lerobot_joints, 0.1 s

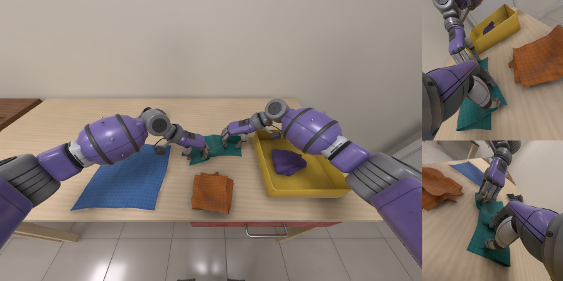R joints 81 34 -59 74 99 -62 -61, 561 -87 834, 3 16 -99, 13 98 16, 31, tips 15 24 124, 21 70 125, 4 70 125, -12 70 121. L joints 83 40 -70 96 82 -56 -30, 498 57 827, 0 0 -100, -24 97 0, 30, tips 15 -24 124, 21 -69 126, 4 -69 125, -12 -70 122. Torso joints 413. Base. Head 0 48. Camera 172 0 1292, 67 0 -74, 0 -100 0
{"right_j1.pos": 81.4, "right_j2.pos": 34.4, "right_j3.pos": -58.6, "right_j4.pos": 73.6, "right_j5.pos": 98.6, "right_j6.pos": -62.4, "right_j7.pos": -61.4, "right_grip.pos": 32, "right_thumb_x.pos": 14.9, "right_thumb_y.pos": 23.9, "right_thumb_z.pos": 124.1, "right_index_x.pos": 21.2, "right_index_y.pos": 69.6, "right_index_z.pos": 125.0, "right_middle_x.pos": 4.3, "right_middle_y.pos": 69.8, "right_middle_z.pos": 125.5, "right_ring_x.pos": -12.3, "right_ring_y.pos": 70.2, "right_ring_z.pos": 121.3, "left_j1.pos": 83.1, "left_j2.pos": 39.8, "left_j3.pos": -69.8, "left_j4.pos": 95.8, "left_j5.pos": 81.6, "left_j6.pos": -56.0, "left_j7.pos": -30.1, "left_grip.pos": 31, "left_thumb_x.pos": 15.3, "left_thumb_y.pos": -24.5, "left_thumb_z.pos": 124.3, "left_index_x.pos": 21.1, "left_index_y.pos": -69.2, "left_index_z.pos": 125.6, "left_middle_x.pos": 4.0, "left_middle_y.pos": -69.2, "left_middle_z.pos": 125.4, "left_ring_x.pos": -12.5, "left_ring_y.pos": -69.7, "left_ring_z.pos": 121.8, "t1.pos": 412.9, "forward.pos": 0.0, "left.pos": 0.0, "turn_left.pos": 0.0, "pan.pos": 0.1, "tilt.pos": 48.0}

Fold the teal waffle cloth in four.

{"right_j1.pos": 80.7, "right_j2.pos": 33.9, "right_j3.pos": -58.6, "right_j4.pos": 72.6, "right_j5.pos": 98.5, "right_j6.pos": -62.0, "right_j7.pos": -62.4, "right_grip.pos": 32, "right_thumb_x.pos": 15.0, "right_thumb_y.pos": 24.5, "right_thumb_z.pos": 124.3, "right_index_x.pos": 21.2, "right_index_y.pos": 69.9, "right_index_z.pos": 124.9, "right_middle_x.pos": 4.4, "right_middle_y.pos": 69.7, "right_middle_z.pos": 125.4, "right_ring_x.pos": -12.4, "right_ring_y.pos": 70.6, "right_ring_z.pos": 121.3, "left_j1.pos": 83.1, "left_j2.pos": 39.8, "left_j3.pos": -69.8, "left_j4.pos": 95.8, "left_j5.pos": 81.6, "left_j6.pos": -56.0, "left_j7.pos": -30.1, "left_grip.pos": 31, "left_thumb_x.pos": 15.3, "left_thumb_y.pos": -23.9, "left_thumb_z.pos": 124.2, "left_index_x.pos": 21.4, "left_index_y.pos": -69.4, "left_index_z.pos": 125.4, "left_middle_x.pos": 4.0, "left_middle_y.pos": -69.9, "left_middle_z.pos": 125.5, "left_ring_x.pos": -12.5, "left_ring_y.pos": -69.6, "left_ring_z.pos": 121.9, "t1.pos": 412.9, "forward.pos": 0.0, "left.pos": 0.0, "turn_left.pos": 0.0, "pan.pos": 0.1, "tilt.pos": 48.0}
